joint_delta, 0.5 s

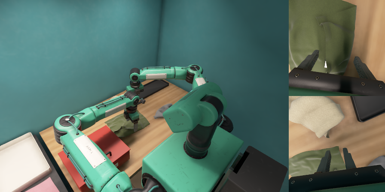R joints 102 42 -102 90 98 -86 62, 648 -251 81, 0 0 -100, -26 -96 0, 32. L joints 97 5 -98 94 96 -82 -15, 509 -100 46, 0 0 -100, -98 22 0, 93. Torso joints 550. Base. Camera -63 374 841, 56 -56 -61, -69 -72 3

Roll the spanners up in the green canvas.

L476497483498475519504500 B500500500
